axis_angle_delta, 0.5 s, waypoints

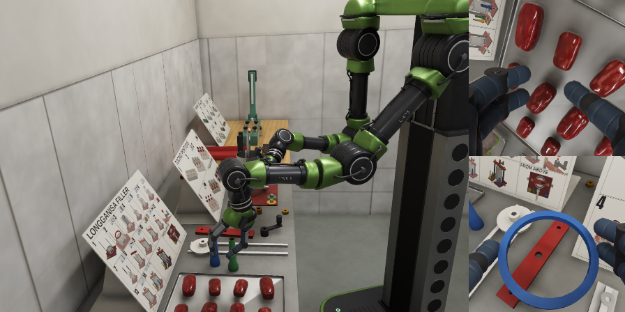R 585 -103 980, 88 9 -48, 16 -98 10, 83, tips 0 -50 146, 12 48 147, -12 51 146. L 726 222 937, 48 0 -88, -88 0 -48, 29, tips 0 24 146, 12 -22 147, -12 -22 147. Base. Camera 871 1117 1567, -20 -91 -36, -97 23 -5

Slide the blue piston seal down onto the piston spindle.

right position: -4.8 -12.7 9.3; rotation: -0.11 -0.14 -0.98 4.5; gripper: 8.3; thumb: 0.0 -0.1 0.0; index: 0.0 0.1 -0.1; middle: 0.0 0.0 0.0
left position: 0.0 0.0 0.0; rotation: 0.39 -0.91 0.14 0.1; thumb: 0.0 0.0 0.0; index: 0.0 0.0 0.0; middle: 0.0 0.0 0.0
base: 0.0 0.0 0.0
